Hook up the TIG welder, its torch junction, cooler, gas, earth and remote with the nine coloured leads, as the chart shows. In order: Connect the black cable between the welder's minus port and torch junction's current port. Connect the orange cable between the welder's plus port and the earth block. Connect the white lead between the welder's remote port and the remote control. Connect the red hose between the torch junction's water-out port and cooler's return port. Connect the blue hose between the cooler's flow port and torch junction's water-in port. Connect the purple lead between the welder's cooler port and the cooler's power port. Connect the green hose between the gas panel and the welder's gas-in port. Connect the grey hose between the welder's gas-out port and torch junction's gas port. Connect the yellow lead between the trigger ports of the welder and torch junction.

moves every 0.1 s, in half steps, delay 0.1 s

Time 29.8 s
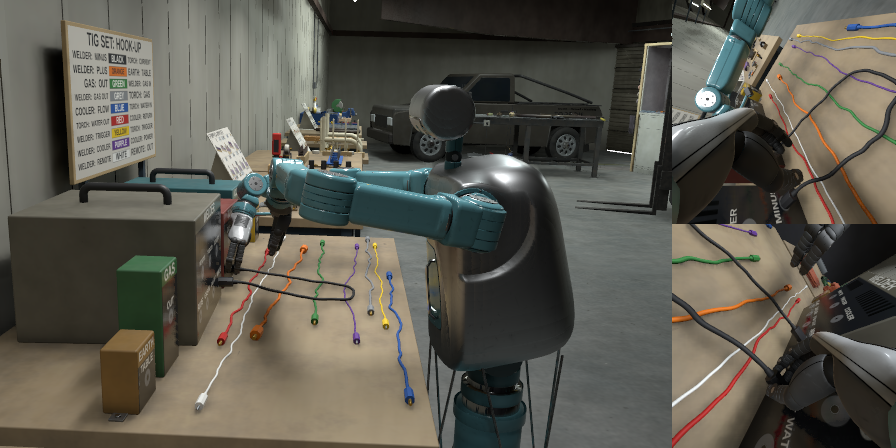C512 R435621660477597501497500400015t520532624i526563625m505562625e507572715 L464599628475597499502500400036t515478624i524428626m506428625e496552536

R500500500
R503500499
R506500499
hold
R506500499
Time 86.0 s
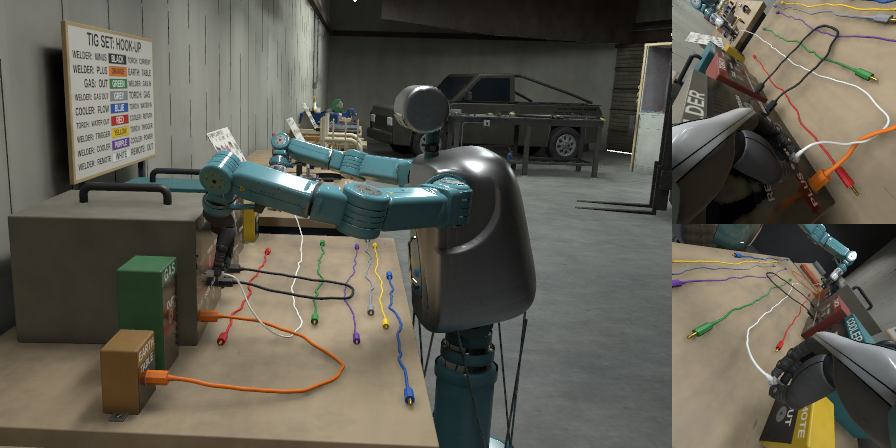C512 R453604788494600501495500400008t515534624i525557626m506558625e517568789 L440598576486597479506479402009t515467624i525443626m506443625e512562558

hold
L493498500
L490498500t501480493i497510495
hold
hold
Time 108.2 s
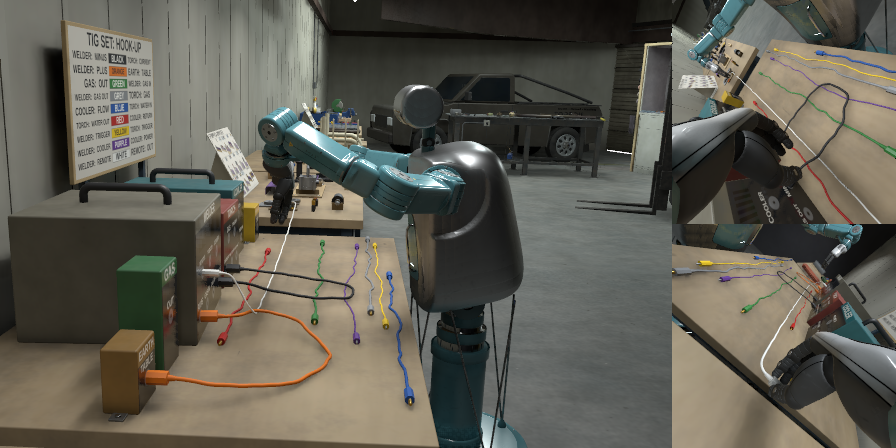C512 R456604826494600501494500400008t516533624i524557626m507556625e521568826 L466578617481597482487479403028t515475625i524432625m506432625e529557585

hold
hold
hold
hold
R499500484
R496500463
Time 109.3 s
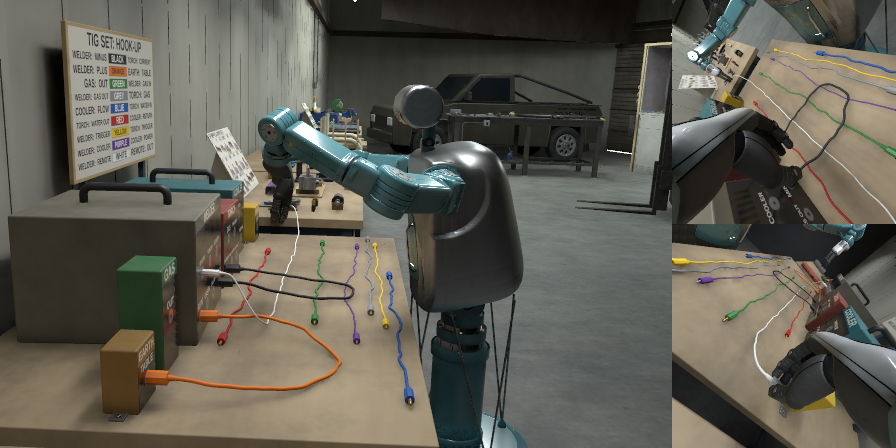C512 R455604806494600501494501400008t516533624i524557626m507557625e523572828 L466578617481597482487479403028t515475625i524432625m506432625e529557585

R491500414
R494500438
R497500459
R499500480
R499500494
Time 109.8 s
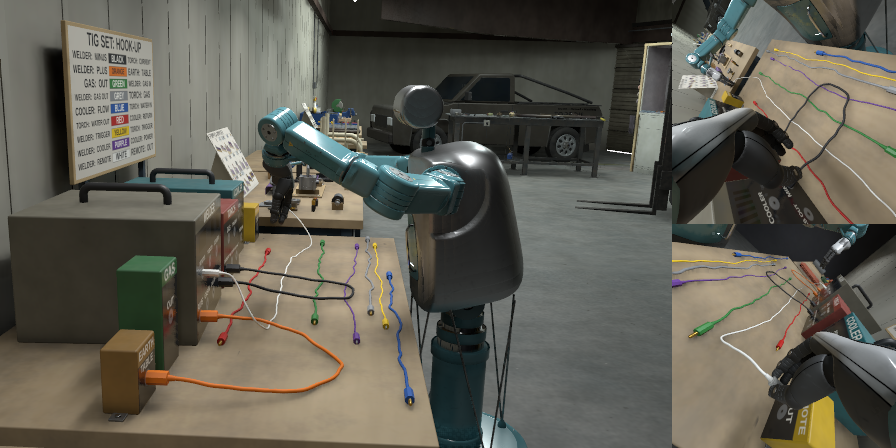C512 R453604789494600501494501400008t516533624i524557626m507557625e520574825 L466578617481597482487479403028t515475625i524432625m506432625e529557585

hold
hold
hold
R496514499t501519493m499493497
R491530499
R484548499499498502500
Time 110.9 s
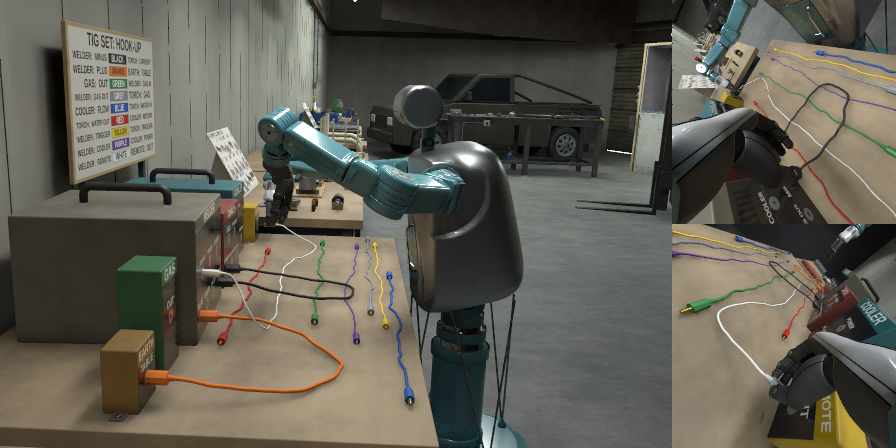C512 R447619788493600500495499400008t515533624i524556626m506557625e517579821 L466578617481597482487479403028t515475625i524432625m506432625e529557585

R483502500
R486500500
R490498500
hold
hold
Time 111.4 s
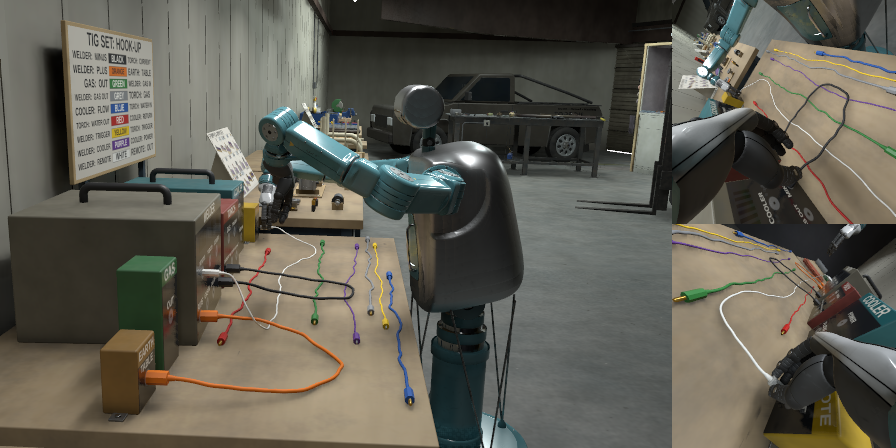C512 R444620788494600500496500400008t516533624i524557626m507557625e514579817 L467578617481596482487479403028t515475625i524432625m506432625e529557585

hold
R502500501
R509500501
R509500501
hold
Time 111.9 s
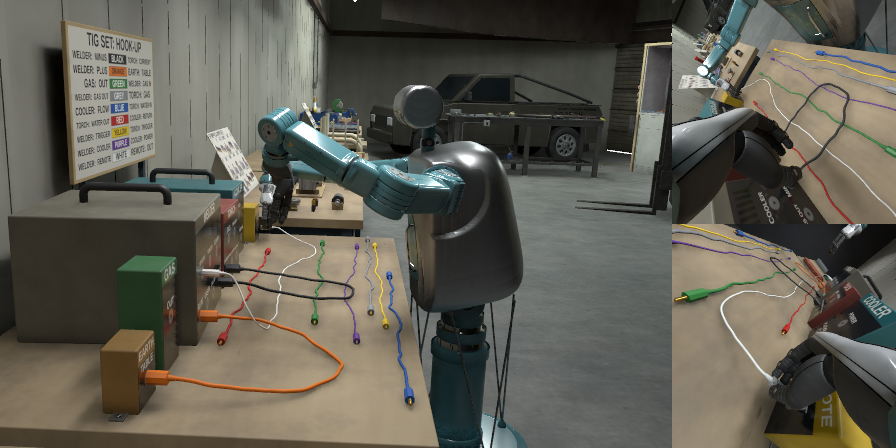C512 R445620788493600501496500400008t515533624i524556626m506557625e515580818 L466578617481597482487479403028t515475625i524432625m506432625e529557585

hold
hold
R500502500499502502500
R497502501
R490502500
R487500498
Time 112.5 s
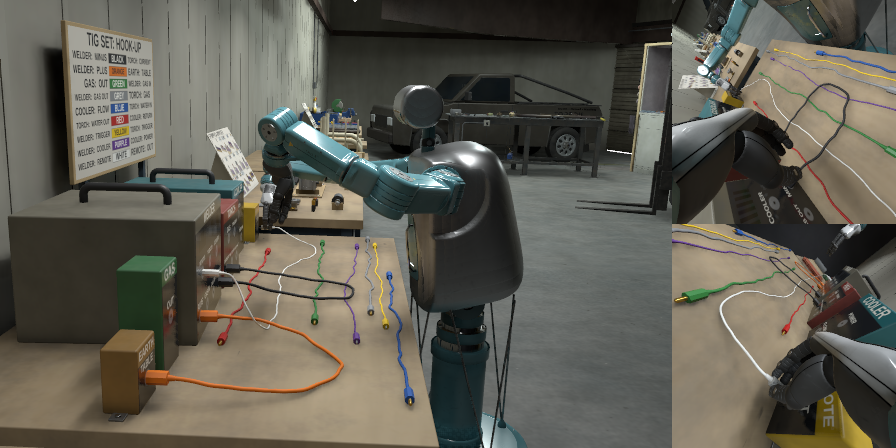C512 R445620788492600500495500400008t515533624i524556626m506557625e516580819 L466578617481597482487479403028t515475625i524432625m506432625e529557585

hold
R494500501501500503500
R494500501
hold
hold
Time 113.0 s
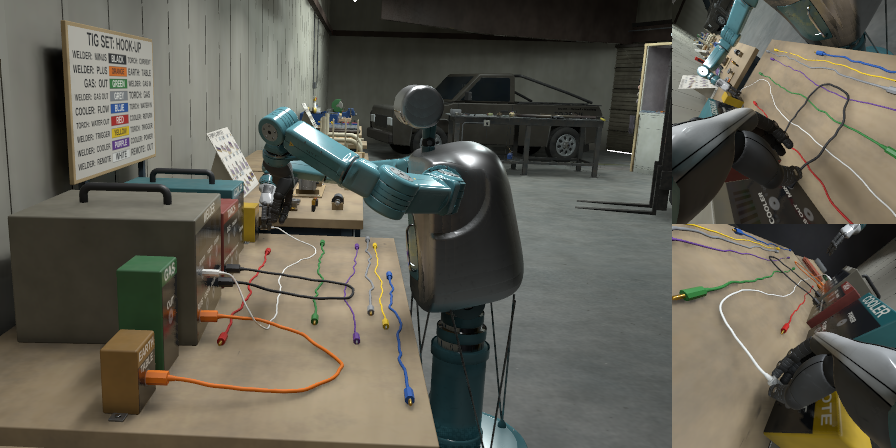C512 R444620788492600500496500400008t516533624i524557626m507557625e514580818 L466578617481596482487479403028t515475625i524432625m506432625e529557585

R502500501
R509500501
Re509496511
R506500499
hold
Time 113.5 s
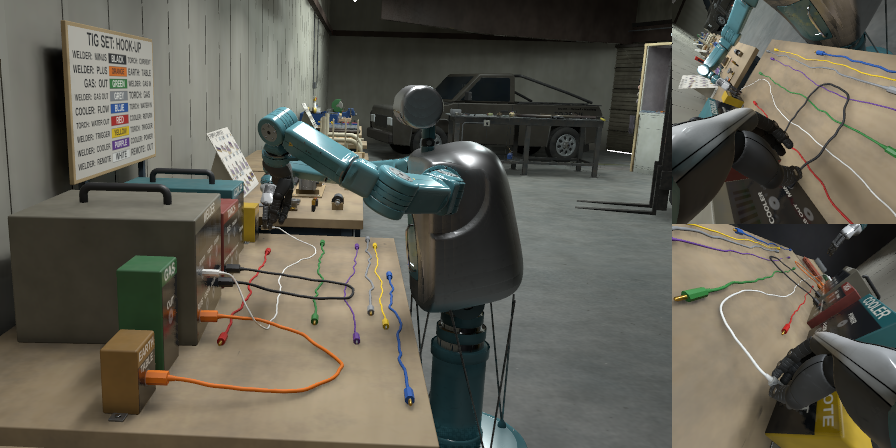C512 R445620788491600500495500400008t515533624i524556626m506557625e516580820 L466578617481597482487479403028t515475625i524432625m506432625e529557585

R500500500
hold
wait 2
R500500500501502503500
R500500500501502506500
R499500502499502504500
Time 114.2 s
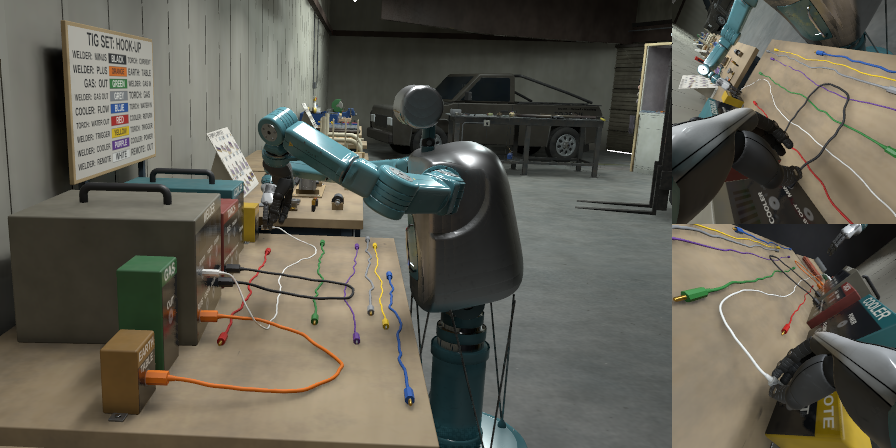C512 R445620788490600501495500400008t515533624i524556626m506557625e516579820 L466578617481597482487479403028t515475625i524432625m506432625e529557585

R500500500499504504500
hold
R500500500501502503500
R499498502499502504500t501518494i498489496m499492496
R494500501
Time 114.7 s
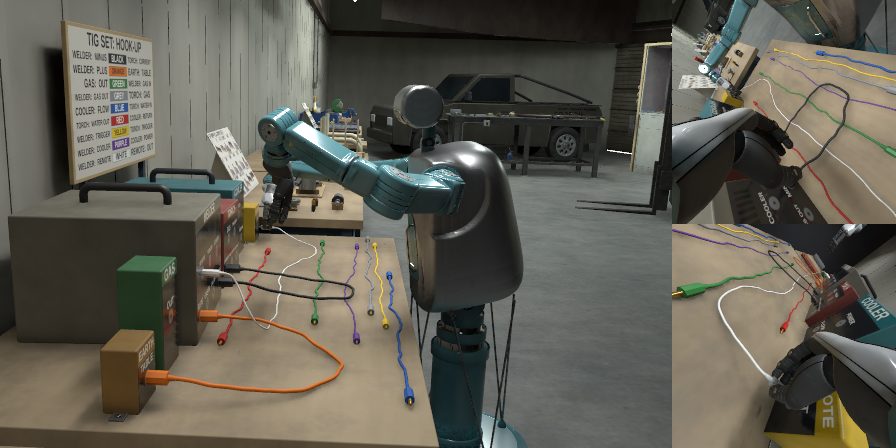C512 R445620788487599501492500400008t515533624i524556626m506557625e518580822 L466578617481597482487479403028t515475625i524432625m506432625e529557585

R490500500
R491500499
hold
hold
R493500500
R490500500
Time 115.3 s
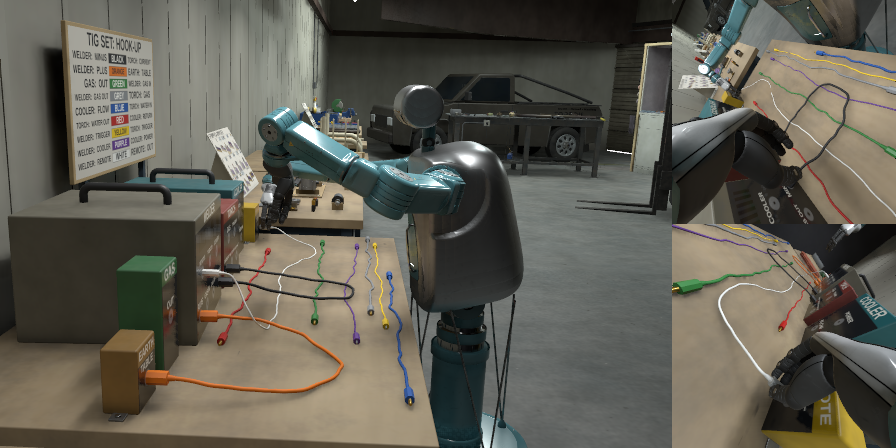C512 R444620788486599500492499400008t515533624i524556626m506557625e518580822 L466578617481596482487479403028t515475625i524432625m506432625e529557585

hold
hold
hold
R494500501
R492500502
hold
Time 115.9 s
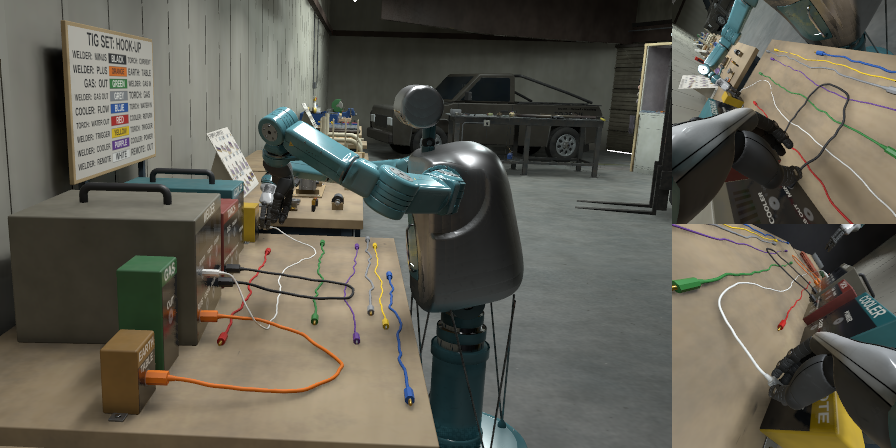C512 R443620788486599500492499400008t515533624i524556626m506557625e517580821 L466578617481596482487479403028t515475625i524432625m506432625e529557585

hold
hold
Rt500510497i498494498m500496498
R497502501t499500500i500499500m500499500
Rt500499500i500501500m500501500
R502502501t500499500i500502500m500502500
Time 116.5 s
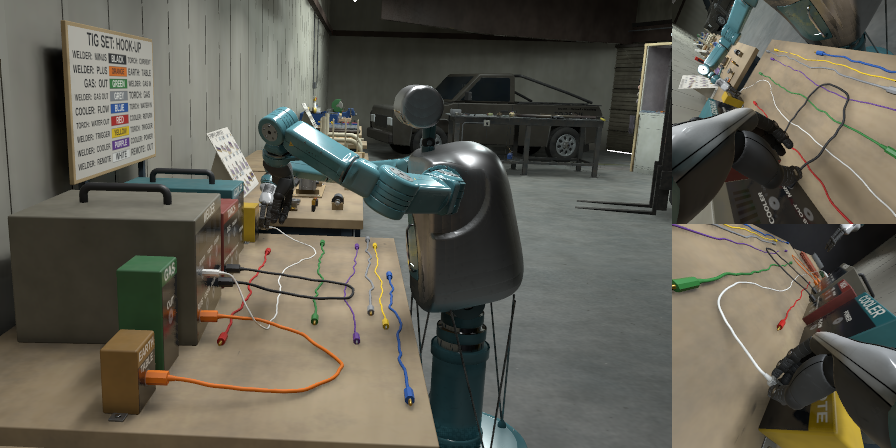C512 R442620788486599500492499400010t516532624i524557626m506557625e517580820 L466578617481597482487479403028t515475625i524432625m506432625e529557585

R503502502501496498500t500499500i500502500m500503500
R504502501501490498500t500498500i500503500m500503500
R503502499499488497500t499496500i500506499m500506500
R504502501501486496500t499497500
R504502501501484496500t499500500
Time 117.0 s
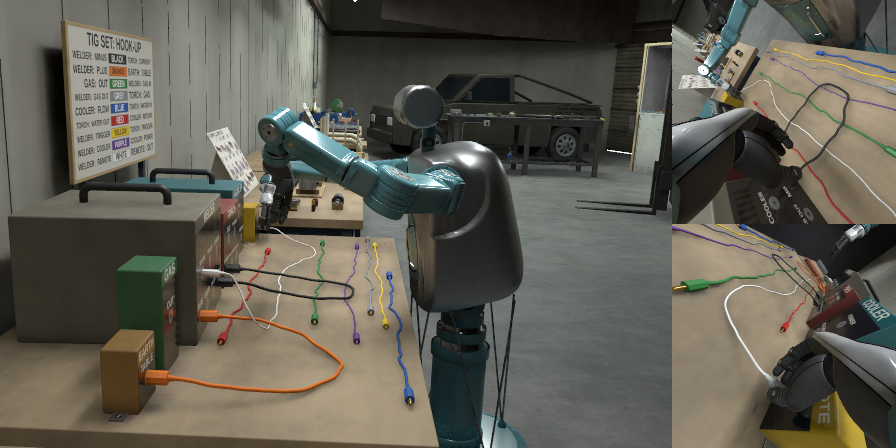C512 R443620788487599500499500400019t516528624i524563625m506563625e516580819 L466578617481597482487479403028t515475625i524432625m506432625e529557585

R504502501501486496500
R503502502499488497500t500501500
R502502501501490498500
hold
hold
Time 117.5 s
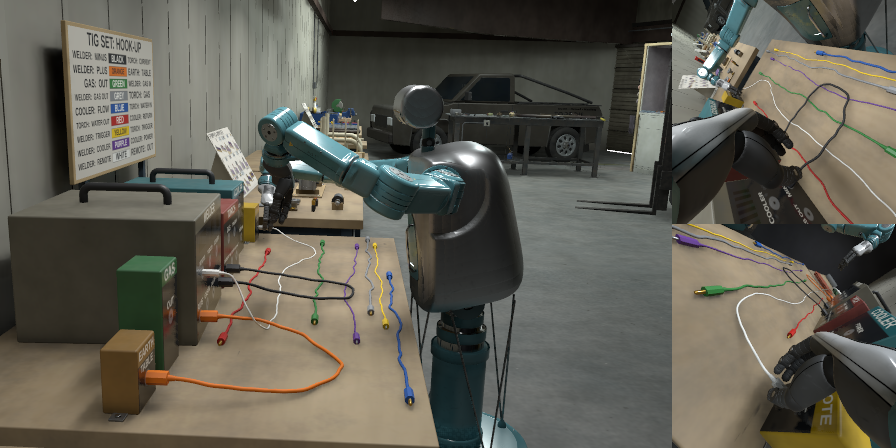C512 R444621788490599499510500401021t515529624i524565625m506565625e513579816 L466578617481597482487479403028t515475625i524432625m506432625e529557585

hold
Rt500505500i500496500m500496500
hold
Rt500505500i500495500m500496500
Rt500505500i500495500m500496500
Rt500505500i500495500m500496500
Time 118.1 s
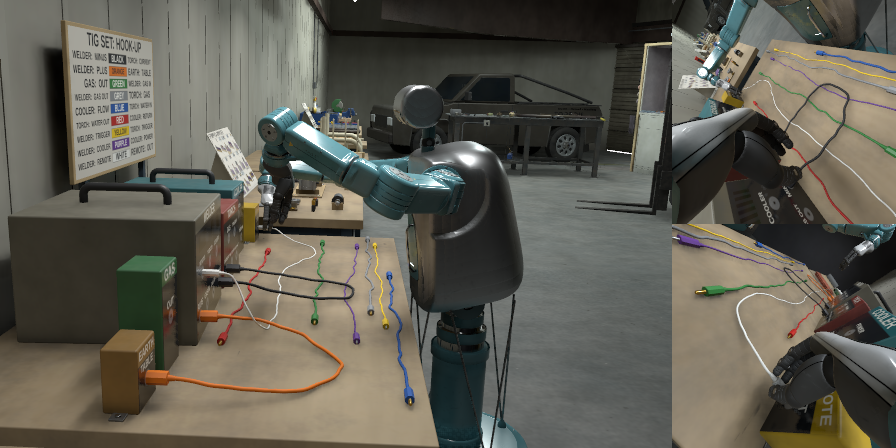C512 R444621788490599499510500401012t515534625i524560625m506561625e512579816 L466578617481597482487479403028t515475625i524432625m506432625e529557585

Rt500499500m501500500
Rt501510496i498496498m500496498
Rt502520492i498492497m499492496
Rt503527488i497489495m499489494
Rt502525489
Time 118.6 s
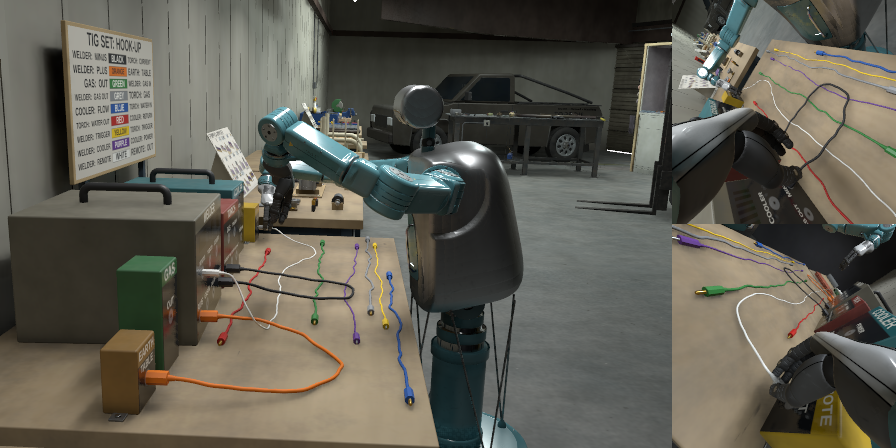C512 R444621788490599499510500401007t516536624i524558625m506559625e512579816 L466578617481597482487479403028t515475625i524432625m506432625e529557585

Rt502524490i497488495m500488494
hold
R497500501
R493500503
R489500505
R487500505
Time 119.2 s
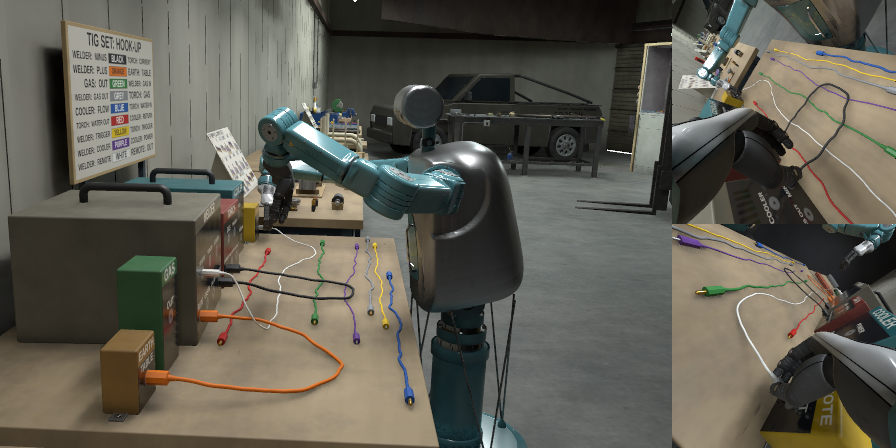C512 R444621789490600499510500401007t516537624i523558625m507559625e512579815 L466578617481596482487479403028t515475625i524432625m506432625e529557585

R485500504
R483498503
R482498505t501522491i498486495m498487494
R484500506t501523490i498486495m498488495
R488502504
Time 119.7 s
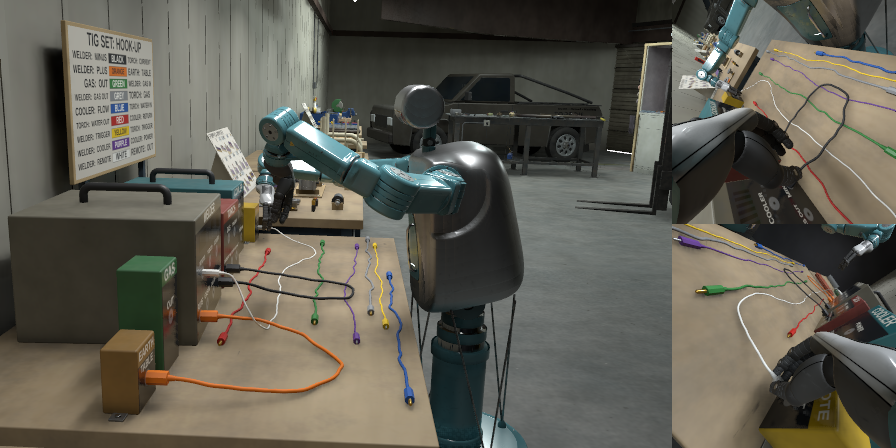C512 R443621789491600499511500401007t517538624i524560625m507560625e510578812 L467578617481596482487479403028t515475625i524432625m506432625e529557585

R490500500
hold
R491502499
hold
hold
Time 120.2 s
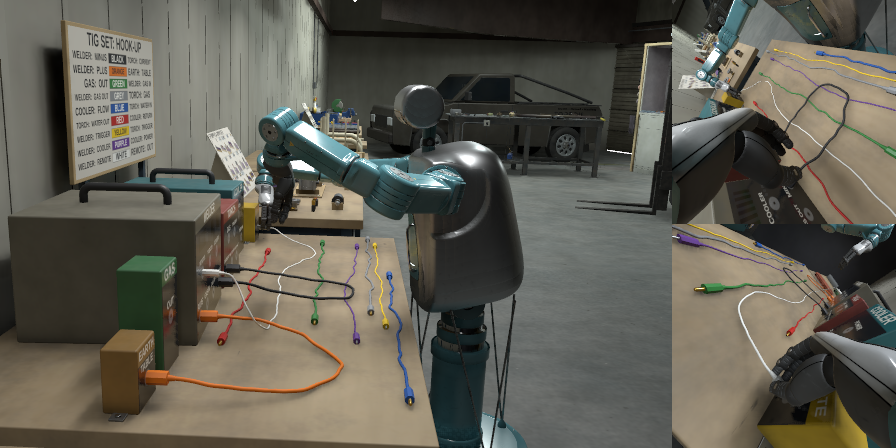C512 R442621789491600499511500401007t517538624i526559625m507560625e510578812 L467578617481596482487479403028t515475625i524432625m506432625e529557585

R497502498
R502502497
R504502498
R505502496
R504500498
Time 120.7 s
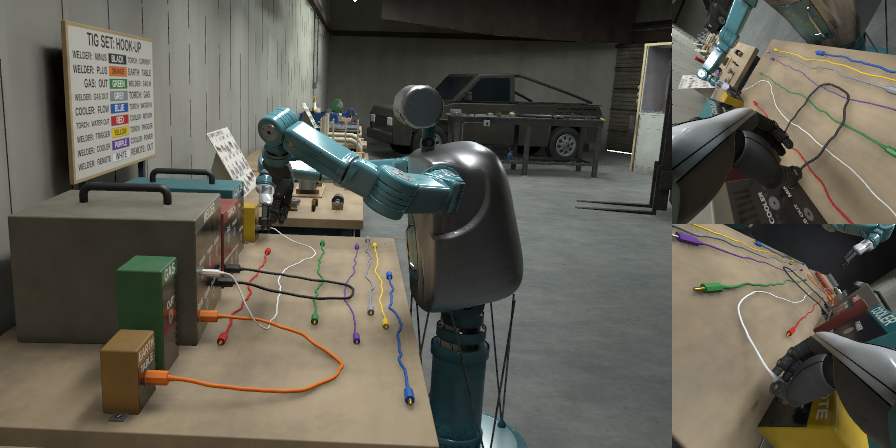C512 R443621789490599499510500401006t516538624i525559625m506560625e511578814 L466578617481597482487479403028t515475625i524432625m506432625e529557585

hold
hold
Rt502521491i497489496m499490495 L501500503502494501500
R504498498t500508497i498498499m500498498 L503500507502488501500
R510486500t499493500i500507500m500506500 L505502511503480502500
R517468500t499488500i501510500m500509500 L504502515503472502500
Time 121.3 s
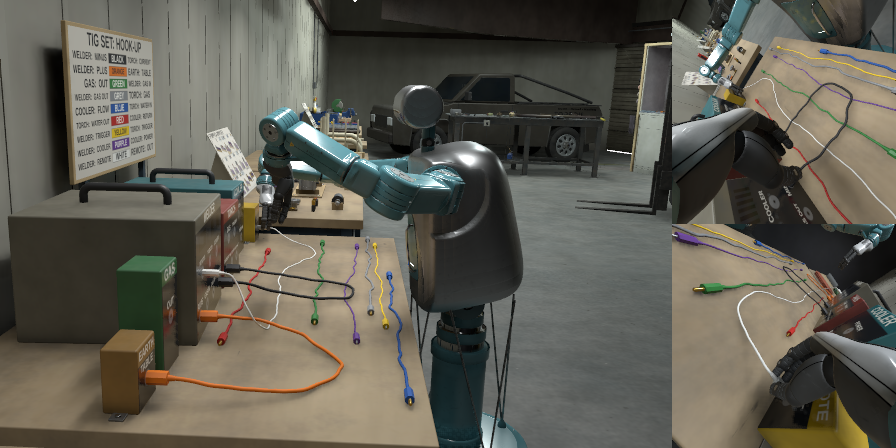C512 R443621789490599499510500400007t516536624i524558625m506559625e511578814 L466578618481597482491480402028t515475625i524432625m506432625e530557585

R534448499t500487501i500511501m500510501 L505500518506468502500
R552436499t500493500i499505500m500505500e539480549 L505500521506466502500
R573434499t500498500m500501500e551480559 L505502521506464502500
R584440497498502499500e563486560 L505502521505464503500
R580456489498512499500 L505502518505464503500
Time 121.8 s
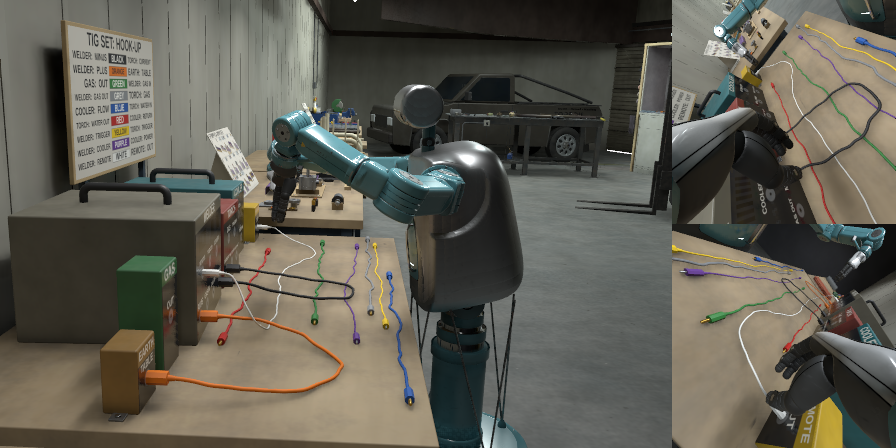C512 R454607788489599500510501401030t515525624i524569625m506569625e520575825 L468579623485597481520484403028t515475625i524432625m506432625e534558582

R564470481498524499500 L505502521505464503500
R537486474498532499500 L505502521508464503500
R514498473499536502500 L504502519508464503500
R499502473499538502500 L505502518506464502500
R496502473499540502500 L506502519505462503500
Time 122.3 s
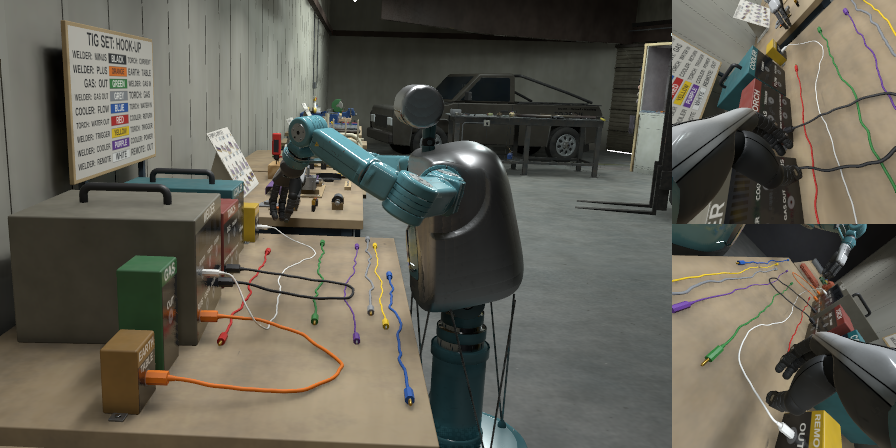C512 R467601783489599502488501401029t515524624i523569625m506569625e533574835 L469579628489598482552490415028t515475625i524432625m506432625e539559580

R496502473499540502500 L505502521505462503500
R499502473499538502500 L504502519506464502500
R498502472499538502500 L504502519506464502500
R498502472501538503500 L505502521505464503500
R499500473501538503500 L505502521505464503500
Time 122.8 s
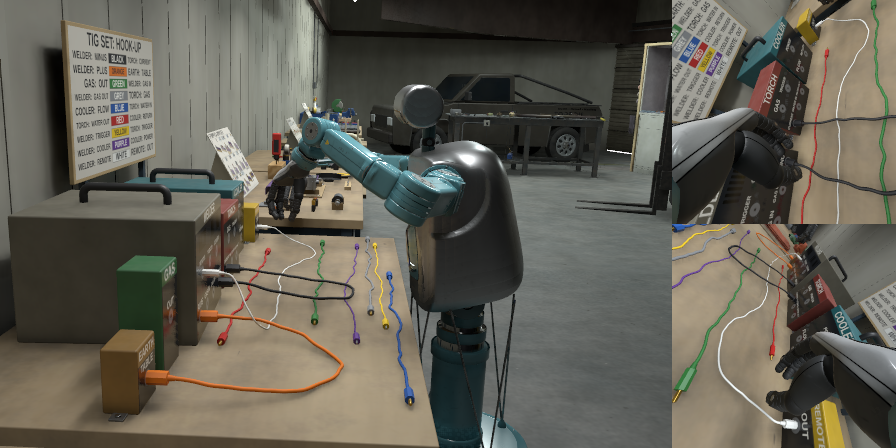C512 R467601776489599506453500411029t515524624i523569625m506569625e536573836 L470580633493598483578495437028t515475625i524432625m506432625e539559580

R499500473501538503500e494492498 L505502518506464502500
R496502473499540502500 L503502517506468502500
R498502472499540502500 L504500515505472503500e489488505
R498502472501538503500 L504500512503478502500
R498502472501538503500 L503500507502486501500
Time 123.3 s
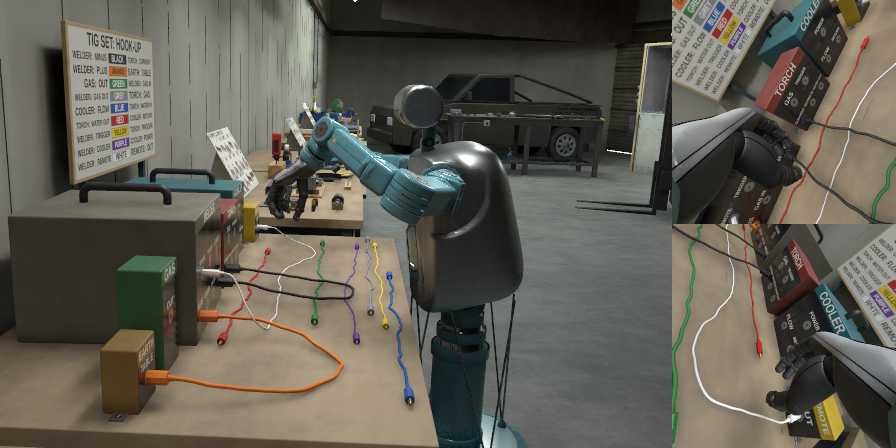C512 R466601769490599510425499434029t515524624i523569625m506569625e533573835 L472580638495599486593500463028t515475625i524432625m506432625e537557581

R498500472501538503500
R498502472501540503500
R496502473499540502500
R496502473499538502500
R495504472501538503500
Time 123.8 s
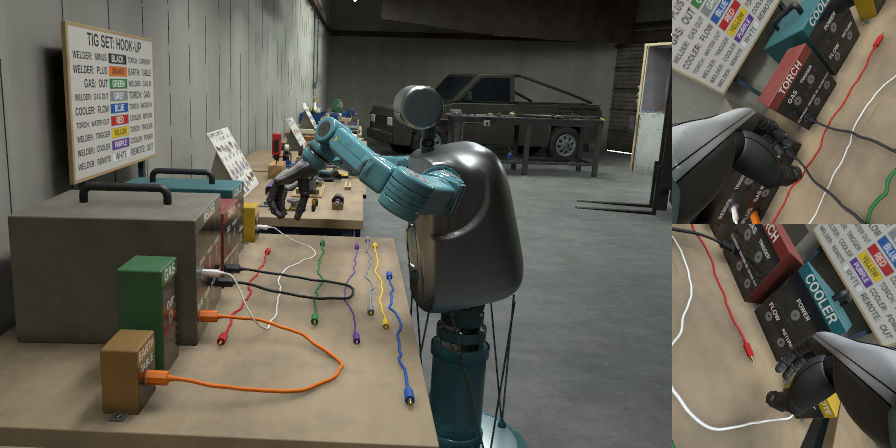C512 R466602762492599514407497464029t515524624i523569625m506569625e523573828 L472580639495599487595500469028t515475625i524432625m506432625e536557581

R490508469501538503500e454498451
R474520460501538503500e449502441
R457532453501534503500
R443542456502522501500
R438546463500512500500
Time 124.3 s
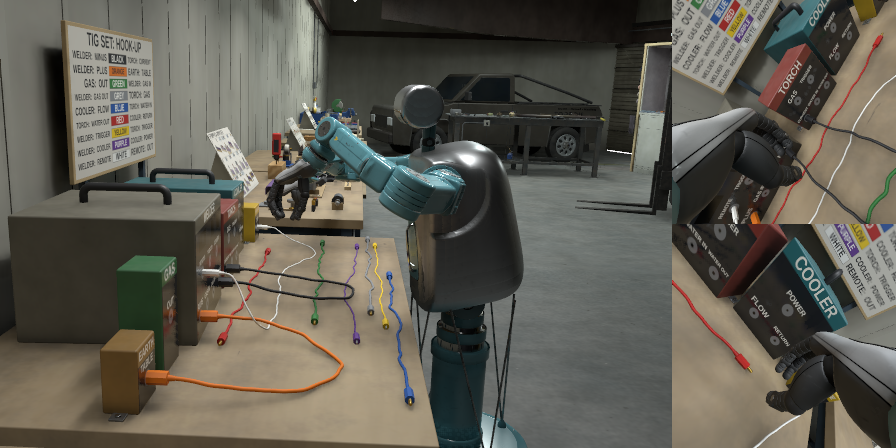C512 R460606753495599516400495498029t515524624i523569625m506569625e510575814 L472580639495599487595500469028t515475625i524432625m506432625e537556581

R450536473
R468524483
R483512493
R494504498
hold
